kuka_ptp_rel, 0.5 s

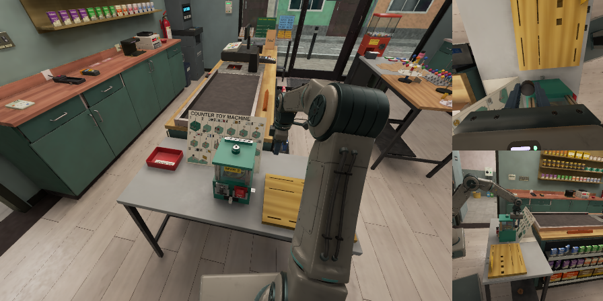R joints 18 32 13 89 -8 60 -79, 605 -88 208, 1 0 -100, -97 24 0, 28. Torso joints 518. Base. Head -1 41. Camera 8 148 734, 75 -2 -66, -3 -100 0

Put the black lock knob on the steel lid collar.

PTP_REL {A1 -8.27, A2 -6.20, A3 2.34, A4 -0.18, A5 0.66, A6 6.38, A7 10.07}
GRIP(0.0)
